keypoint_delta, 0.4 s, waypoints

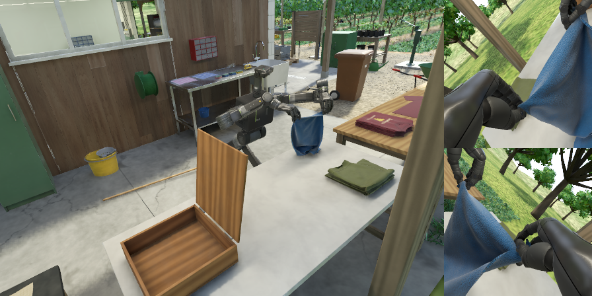R 409 674 1577, 39 90 -19, 81 -44 -39, 0, tips 21 69 112, 21 76 126, 4 42 123, -13 47 122, -27 49 109. L 624 681 1675, -3 95 -32, 10 32 94, 0, tips 14 -39 124, 17 -54 126, 3 -50 126, -12 -47 121, -28 -49 109. Base. Camera 982, -4 47 88, 100 9 0

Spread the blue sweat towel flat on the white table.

R490462493501500502502501503t498503498i500499500m501496498r500500500l500500500 L485463521503498488504496489t505469485i502518493m502509495r500500500l500500500
